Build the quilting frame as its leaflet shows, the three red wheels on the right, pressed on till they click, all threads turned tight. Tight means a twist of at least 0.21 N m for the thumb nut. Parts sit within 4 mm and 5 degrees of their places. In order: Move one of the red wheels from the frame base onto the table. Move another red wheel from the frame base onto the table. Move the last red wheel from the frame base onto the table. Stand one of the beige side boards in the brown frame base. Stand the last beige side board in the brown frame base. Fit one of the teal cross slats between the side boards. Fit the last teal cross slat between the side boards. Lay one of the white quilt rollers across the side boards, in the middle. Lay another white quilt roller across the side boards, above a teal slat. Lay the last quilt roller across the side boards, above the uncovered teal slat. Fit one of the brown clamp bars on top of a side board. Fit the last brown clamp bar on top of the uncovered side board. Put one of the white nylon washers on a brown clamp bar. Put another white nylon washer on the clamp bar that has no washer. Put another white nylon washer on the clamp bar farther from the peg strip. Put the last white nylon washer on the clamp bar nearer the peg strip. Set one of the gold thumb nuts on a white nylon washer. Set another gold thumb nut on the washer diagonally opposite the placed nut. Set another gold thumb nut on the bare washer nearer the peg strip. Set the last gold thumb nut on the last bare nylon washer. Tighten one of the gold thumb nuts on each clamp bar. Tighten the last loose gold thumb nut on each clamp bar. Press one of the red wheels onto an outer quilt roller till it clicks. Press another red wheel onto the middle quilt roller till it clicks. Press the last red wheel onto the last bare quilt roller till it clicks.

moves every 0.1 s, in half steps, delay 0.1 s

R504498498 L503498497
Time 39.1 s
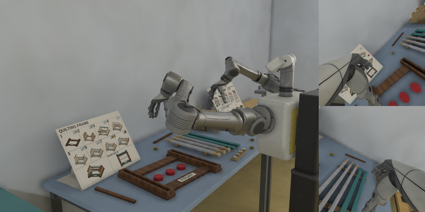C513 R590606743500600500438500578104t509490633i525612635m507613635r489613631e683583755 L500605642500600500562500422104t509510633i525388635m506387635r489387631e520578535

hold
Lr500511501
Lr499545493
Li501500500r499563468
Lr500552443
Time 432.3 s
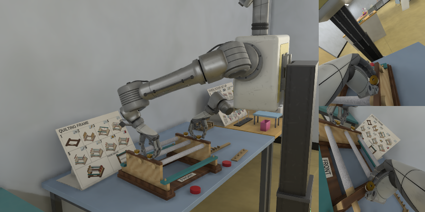C513 R551641667501600501401501511031t515526634i526573635m506574635r489545564e660579689 L484640600499600499404499528032t515474634i526426636m507426636r489456565e474557533

R502494499496400502500m501500500r500499504 L498498496504400498500
R501494502496408502500r500500503 L500498496504406498500e499504409
R502494506497412499500 L500498496504410498500
R502494506499414498500e388418538 L500498496503412501500
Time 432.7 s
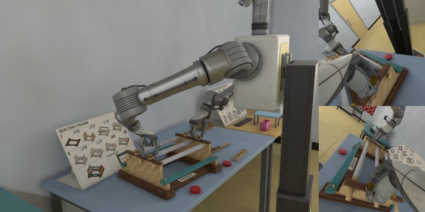C513 R551641666500600501419501442031t515527634i526574635m507574635r489543570e644550708 L484640600499600499410499457032t515473634i526426636m507426636r489457571e473558513

R500494500499414498500 L502500495503412501500
R501494493497406499500 L506498498503410501500e534550421
R501494493497400497500 L507498497504404500500e560594421
R500494494497394497500 L506498498504396500500e582620431
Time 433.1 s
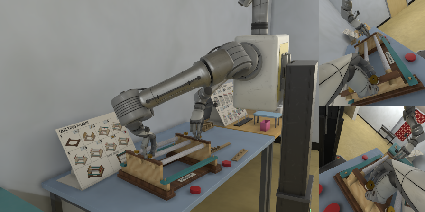C513 R551640668499600501468501405031t515527634i526574635m507574635r489544571e626540713 L484640600500600498453498412032t515473634i526426636m507426636r489457571e476561497

R498496494498392496500 L504498498503394503500
R498496496501392497500 L502500499502394504500
R499498498501392497500 L502500499502392504500
R502498499501392497500e407510480 L502498499502392504500
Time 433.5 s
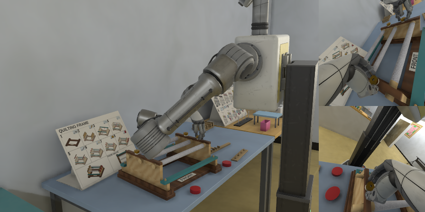C513 R551640667499600500542500409031t515527634i526574635m507574635r489544571e608544712 L484640600501600499525499403031t515473634i526426636m507426636r489457571e494585488

R501498497501390497500 L504498498500392504500
R499498498502392499500 L504498498497392503500
R499498498502394499500 L504500500497394503500
R501498497504408498500e445502482 L504498500497408503500e565544599
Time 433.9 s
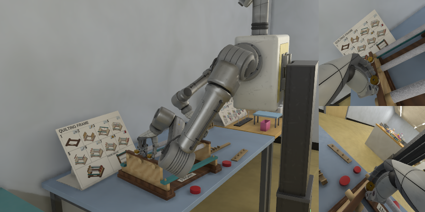C513 R551640667499600499590500456031t515527634i526574635m507574635r489544571e592546708 L484640600501600500580499441031t515473634i526426636m507426636r489457571e515606500

R501498497504430498500 L504498500497430503500
R501498497502460499500 L502498499497460503500
R501498497502484499500
R500498496
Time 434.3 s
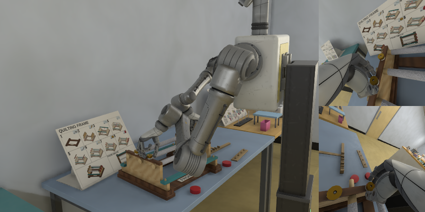C513 R551640667500600500599500514031t515527634i526574635m507574635r489544571e585546705 L484640600501600500600499497031t515473634i526426636m507426636r489457571e526613515

hold
L502498499500500500500
hold
Rt501504500i500498500m500497500 Lt501496500i500504500m500504500
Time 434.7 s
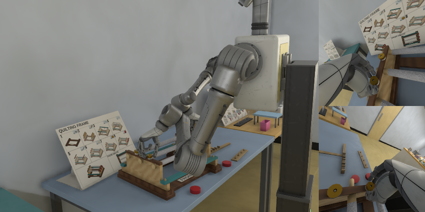C513 R551640667500600500599500516031t515527634i526574635m507574635r489544571e585546705 L484640600500600500600500498031t515473634i526426636m507426636r489457571e526613516

Rt501506500i500496500m500495500 L501498497t501495500i500506500m500506500
Rm500495500 Lt501495500i500506500m500506500
Rt500502500i500496500m500495500 Lt500501500i500506500m500506500
R501498497500502500500t500499500i500496501m499500500 L501498497500502500500t500501500i500501500m500507500
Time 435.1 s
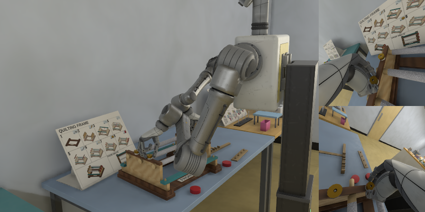C513 R551640667500600500599500516024t515531635i526571635m507570635r489544571e585546705 L484640600500600500600500498023t515470635i526431636m507431636r489457571e526613516

Ri500496500 Lt501494499i499503499m499503499
R501498497500504500500i500495500 L501498497500504500500t501488497i499505498m499505497r500499498
R501498497500504500500t501506499i499498499m500496499 L503498497500504500500t502484496i499508498m499507496r500500497
R501498497500514500500t501510497i499496498m500494498r500500497 L501498497500514500500t501487497i499507498m500506497r500500497
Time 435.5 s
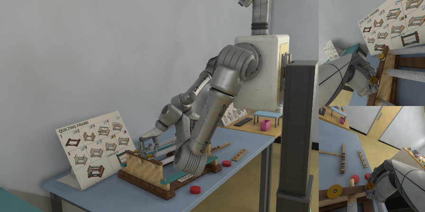C513 R551640667500600500599500514023t515530635i526568636m506570636r489544571e585546705 L484640600500600499600500497021t515469634i526432636m507433636r489457570e526613516

R501498497501534502500t501508498i499497499m500496499 L501498497502534499500t501488497r500500497
R501498497501560502500t501508498i499496499m500496499r500500497 L501498497502560499500t501488496r500500497e454474437
R501498497500584500500t501509498i499495499m500495498r500500497 L501498497502586499500t501486496r500500497
R501498497500600500500t501511497i499494498m500494498r500500497 L501498497502600499500t501486496i499508497m500506497r500499497e418438406
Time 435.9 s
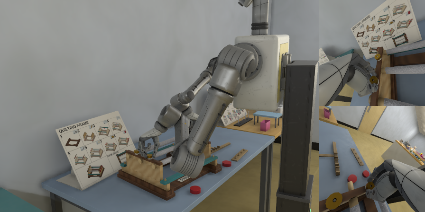C513 R551640667500600500599500490021t515532634i526568635m506569635r489544568e588547706 L484640600500600499596500473020t515469634i526433636m507434635r489456566e521610508

R502498499500606500500t501513497r500501497 L501496497502606499500t500486496r500499497
R502498499498606501500t501514496i499494498m500494498r500501497e571490520 L501496497502608499500t500486497r500499497
R502498499498606501500t501515496m500493497r500501497 L501496497504608498500t500486497
R503498501499606503500t501515496r500501497 L501496497503606497500t500486496r500499498
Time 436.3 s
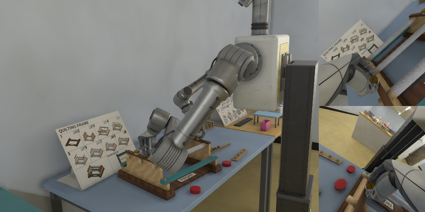C513 R551640667501600501567500426020t515532634i526567635m507568635r489545564e600546710 L484640600499600498553499415019t515469634i526433635m507434635r489455562e504596491

R503498501501606502500t501514496i499493498e588482513 L501496497503606497500t500486496
R503498501501606502500t501514496r500501498 L500496496503606497500t500486496r500498499
R500498500499604503500t500514496r500501499 L498498496501602497500t500487496
R503498501500600504500t500514496 L498496496499598498500t500487497e440410579
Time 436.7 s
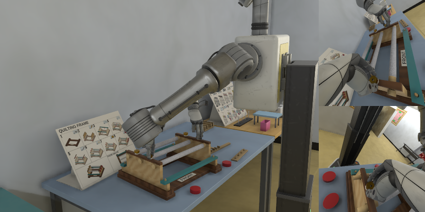C513 R551640667502600501497501400019t516533634i526567635m507569635r489546561e618542713 L484640600499600499479499402019t516468634i526433635m507433635r489454560e482570491

R503498501502592504500t500513497 L499496498499592498500t500486496m500506498
R502498499501586502500t500513497e586532484 L502496499500588496500t500486496
R500498496499586503500t500513497 L502496499500588496500t499486496
R500498496500588504500t500513496 L503496501499590498500t499486496
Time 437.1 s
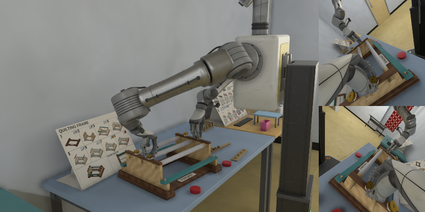C513 R551640667502600501441502419019t516533634i527568635m507568635r489546560e635542712 L484640600498600500428499431019t515468634i526433635m507433635r489453560e474557506

R500500496502590504500t500514496 L503496501498592501500t499486496
R500500496503598503500t500514496m500494498 L502496499498598501500t499486496e503492607
R501498497503606503500t500514496i498494498e573658389 L502496499497606499500t499486496
R502498499503608503500t500514496 L502496499497608499500t499486496
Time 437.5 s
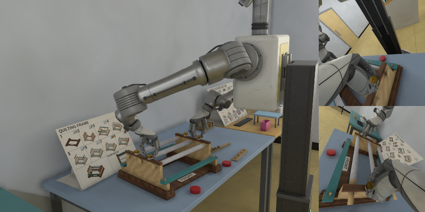C513 R551640667502600499402502480019t516532634i526567635m507568635r489546560e655564700 L484640600499600501400499497019t515468634i526433635m507433635r489453560e473557524

R502500499505608502500t500514496 L502496499498606501500t499486496
R499498498506608500500t500514496e472640375 L501496497499606503500t499486496e517486582
R498498496504600498500t501515496 L501496497499600503500t499486496
R498498496504580498500t500515496 L500496500498582501500t499486496m500505498
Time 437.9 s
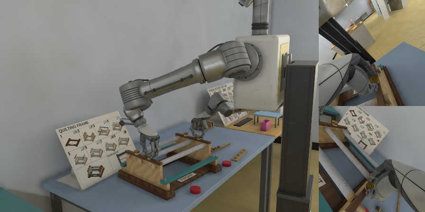C513 R551640667500600498416501554019t515532634i526567635m507568635r489546560e659594675 L484640600500600501426499567019t515469634i526433635m507433635r489453560e476555541

R500498496504556498500t500515495 L502496499498556501500t499486496
R501498497504528498500t500515496 L502496499498528501500t499486496
R501498497t500515496 Lt499486496
Rt500512497i499495499m500495499 Lt499486496
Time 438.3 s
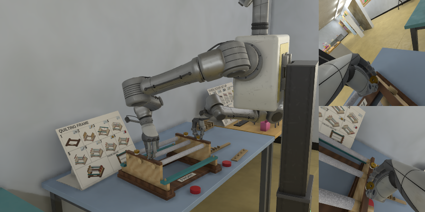C513 R551640667500600499446501584019t516532634i526567635m507568635r489546560e652607660 L484640600501600500460500592019t515468634i526433635m507433636r489453560e477553547

Rt500511497i499496499m500496499 Lt499486496
Rt500506498i500497499m500498499 Lt499492498i499504499m500503499
Rt500501500i500499500m500499500 Lt500499500i500501500m500501500
R501500497500498500500t500499500i500501500m500500499 L502496499501498502500t500501500i500499500m500499500
Rm500501500
